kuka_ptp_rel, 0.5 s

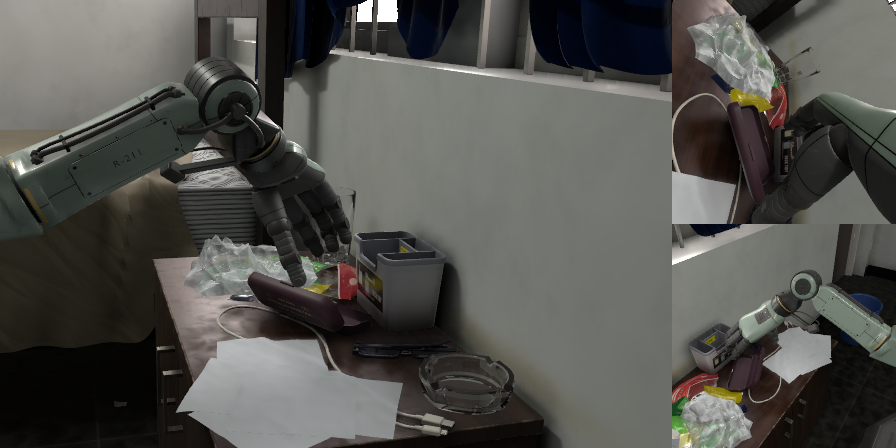R joints -5 12 103 19 -76 -61, 655 111 102, 36 -19 -91, 49 87 2, 115, tips 19 -13 147, 28 125 149, 5 126 150, -17 126 146. Torso joints 337. Camera 373 -819 394, 31 92 -24, 95 -31 4

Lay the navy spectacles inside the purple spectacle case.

PTP_REL {A1 1.64, A2 2.28, A3 -1.90, A4 1.17, A5 -2.68, A6 2.54}
